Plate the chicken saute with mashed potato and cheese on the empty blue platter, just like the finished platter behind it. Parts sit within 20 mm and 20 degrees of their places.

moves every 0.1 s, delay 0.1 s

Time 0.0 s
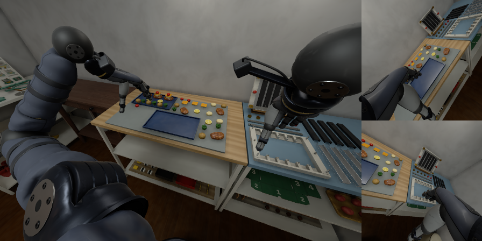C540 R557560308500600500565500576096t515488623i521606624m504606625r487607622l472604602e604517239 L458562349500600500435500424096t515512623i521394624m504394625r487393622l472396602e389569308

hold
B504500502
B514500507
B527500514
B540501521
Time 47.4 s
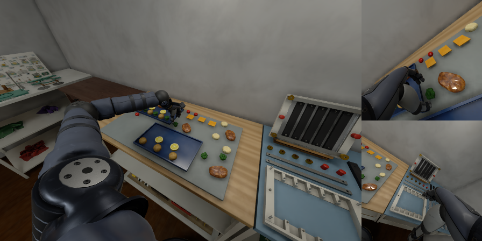C540 R575549257500600500565500576096t515488623i521606624m504606625r487607622l472604602e620520188 L491623402500600500458500409053t515487625i524419626m506419626r490460566l478461559e414566335

L500514500500494500500i500505500m500505500
L500517499500494500500t500496500i500506500m500505500
L500517500500495500500t500496500i500506500m500505500
L500513500t500496500i500506500m500505500
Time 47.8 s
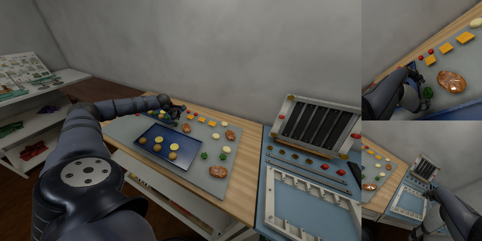C540 R575549257500600500565500576096t515488623i521606624m504606625r487607622l472604602e620520188 L491629402500600500466500406040t515482625i524427626m506427626r490460566l478461559e415568336

L500509499t500495500i500506500m500505500
Lt500495500i500506500m500505500
L500501500t500498500i500501500m500506500
Lt500498499i500502499m500501499
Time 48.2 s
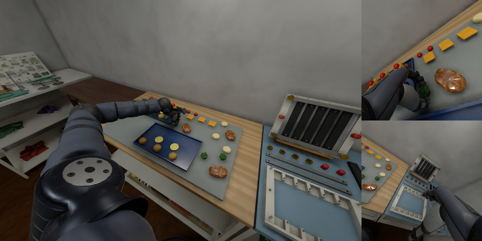C540 R575549257500600500565500576096t515488623i521606624m504606625r487607622l472604602e620520188 L491632402500600500467500406031t515478625i524432626m506432626r490460566l478461559e415569336

Lt500494499i500504499m500501499r500500499l501500499
Lr500500497l501500498
Ll500500497
Lm500502499r500500497
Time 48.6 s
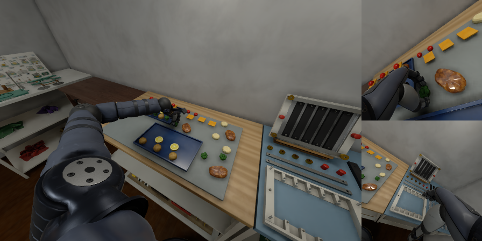C540 R575549257500600500565500576096t515488623i521606624m504606625r487607622l472604602e620520188 L491632402500600500467500406030t515478625i524433626m506432625r490460563l479461557e415569336

hold
L500499500
L500493500i499503499r500499499l501499499
L499486498
L493479491
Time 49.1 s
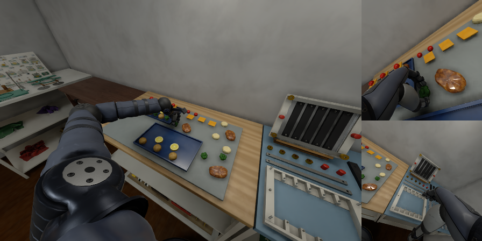C540 R575549257500600500565500576096t515488623i521606624m504606625r487607622l472604602e620520188 L491630402500600500467500406030t515478625i524433625m506433625r490459561l479460555e415568336

L486477482500499500500
L477481472500498500500
L471488464500498500500
L468495461500498500500
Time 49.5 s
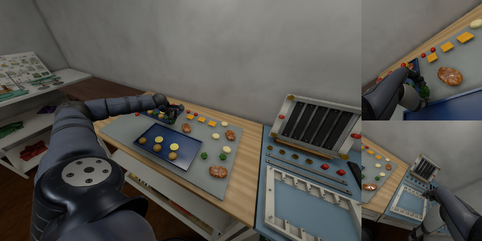C540 R575549257500600500565500576096t515488623i521606624m504606625r487607622l472604602e620520188 L484622393500600500468500405030t515478625i524433625m506433625r490459561l479460555e404561328

L468499460500497500500
L468502460499497500500
L468503460499498500500e477474466
L469504462499498500500e479476465
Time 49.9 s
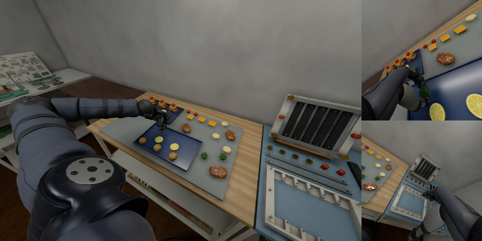C540 R575549257500600500565500576096t515488623i521606624m504606625r487607622l472604602e620520188 L470621376500600500472500404030t515478625i524433625m506433625r490459561l479460555e393549314

L471504464500498500500e483479466
L476505471e488481472
L483505478499499500500
L491503488
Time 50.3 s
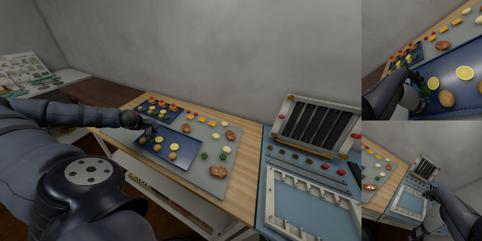C540 R575549257500600500565500576096t515488623i521606624m504606625r487607622l472604602e620520188 L459623362500600501474501403030t515478625i524433625m506433625r490459561l479460555e387541302

hold
hold
hold
L500509501
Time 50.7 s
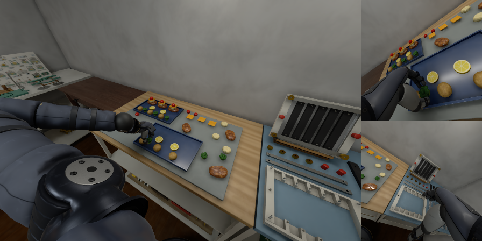C540 R575549257500600500565500576096t515488623i521606624m504606625r487607622l472604602e620520188 L457624360500600500475500403030t515478625i524433625m506433625r490459561l479460555e387540301

L499518501
L499517500
L500511500
L500505500t501494499m500501500
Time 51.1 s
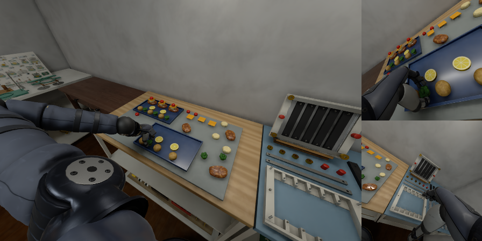C540 R575549257500600500565500576096t515488623i521606624m504606625r487607622l472604602e620520188 L457629360500600500475500403030t515478625i524433625m506433625r490459561l479460555e388542304

hold
hold
L500500500500501500500t501497500i500502500m500501500
L500500500500502500500t500501500i500501500m500501500
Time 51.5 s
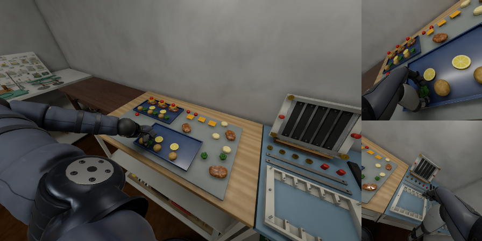C540 R575549257500600500565500576096t515488623i521606624m504606625r487607622l472604602e620520188 L457630360500600500474500403030t515477625i524433626m506432625r490459561l479460555e388542304

Lt500502500i500499500m500499500
L500499500t500503500i500497500m500497500
L500497500t500504500i500496500m500495500
L500495500t500507500i500491500m500492500r500500501l500500501
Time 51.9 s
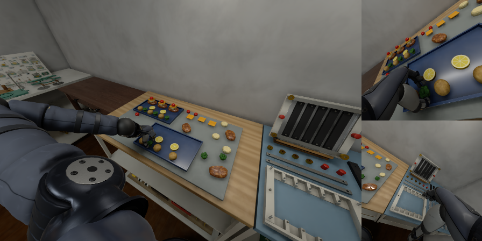C540 R575549257500600500565500576096t515488623i521606624m504606625r487607622l472604602e620520188 L457630360500600500473500404036t515481625i524430626m506429625r490459561l479460555e388542304

L502489499500501500500t500507500i500489500m500490500r500500502l500500502
L506483498
L519481495500504500500r500500502l500500502
L533482492500507500500r500500502
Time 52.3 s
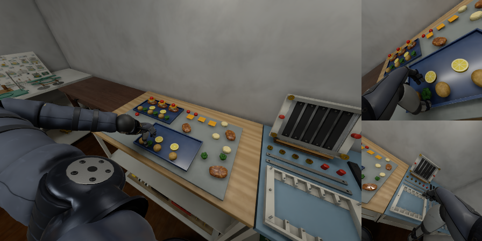C540 R575549257500600500565500576096t515488623i521606624m504606625r487607622l472604602e620520188 L461624359500600500471500404053t515487625i524419626m506420625r490459563l479460557e388541303

L545488489500509500500
L551494487500510500500r500501502l500501501
L554498486500511500500t500499500
L555500486500511500500
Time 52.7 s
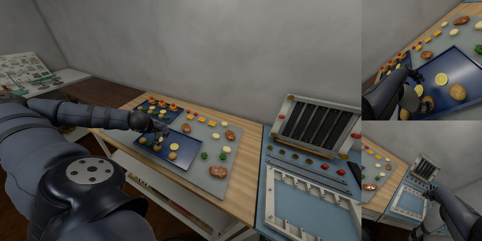C540 R575549257500600500565500576096t515488623i521606624m504606625r487607622l472604602e620520188 L481620354500600500457500410054t515488625i524419626m506419625r491460566l479461559e394550316

L555500485500511500500l500500501
L555501485500511500500
L555502486500511500500
L554503486500511500500e547529532
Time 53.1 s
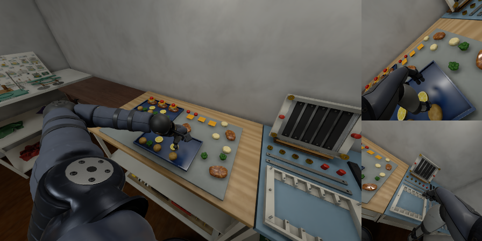C540 R575549257500600500565500576096t515488623i521606624m504606625r487607622l472604602e620520188 L505621348499600500443499418053t515487625i524419626m506419625r491460566l478461560e410566333

L552503486500510500500
L549504487501509499500
L540505489500508499500
L529504492500506500500
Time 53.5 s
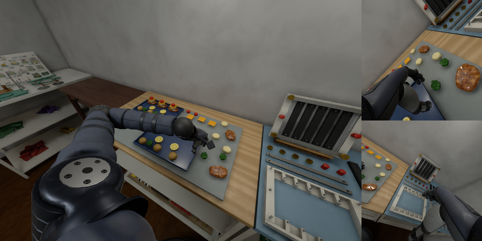C540 R575549257500600500565500576096t515488623i521606624m504606625r487607622l472604602e620520188 L525622343500600500432500427053t515487625i524419626m506419625r491460566l478461560e429575342

L516501495500503500500
L505500498
hold
hold
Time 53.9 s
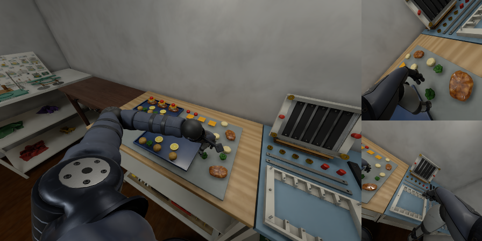C540 R575549257500600500565500576096t515488623i521606624m504606625r487607622l472604602e620520188 L530623342499600500430499428053t515487625i524419626m506419625r491460566l478461560e433577344

hold
L500507500500504500500t500496500i500504500m500504500
L500515500500507499500t500495500i500505500m500505500
L499518500500506499500t500495500i500505500m500505500
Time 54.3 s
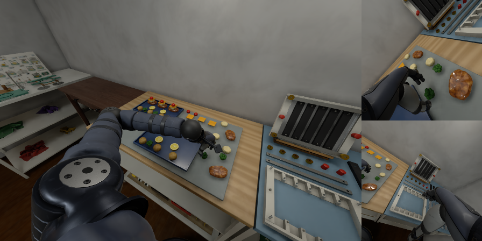C540 R575549257500600500565500576096t515488623i521606624m504606625r487607622l472604602e620520188 L530626342500600500427500432047t515484625i524422626m506423625r491460566l478461560e432578343

L499517500500504500500t500495500i500506500m500505500
L500513500t500496500i500506500m500505500
L501509500500501500500t500495500i500506500m500505500
Lt499495500i500506500m500505500
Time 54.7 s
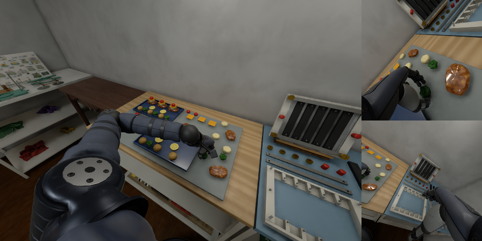C540 R575549257500600500565500576096t515488623i521606624m504606625r487607622l472604602e620520188 L529631342500600500424500435035t516479625i524430626m506429625r491460566l478461560e431579342

Lt499494500i500506500m500505500
Lt500499500m500501500
Lt501494498i499502499m500502499r500500499l501500499
Lr500500497l501500498
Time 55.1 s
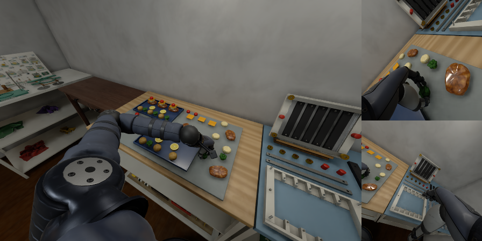C540 R575549257500600500565500576096t515488623i521606624m504606625r487607622l472604602e620520188 L530632342500600500424500435030t515477625i524433626m506431626r491460566l479461559e431580342

Lt501492498i499503499m500504499l500500497
L500499500i500505499r500500497
L499493500t500494499l500500498
L497486500
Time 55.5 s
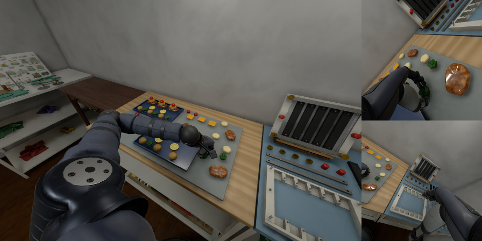C540 R575549257500600500565500576096t515488623i521606624m504606625r487607622l472604602e620520188 L530631342500600500424500435029t515476624i524433625m507432626r491460563l479461557e431580342

L489479501500501500500r499499499l500499499
L479477502
L465480504500502500500
L455486506500502500500
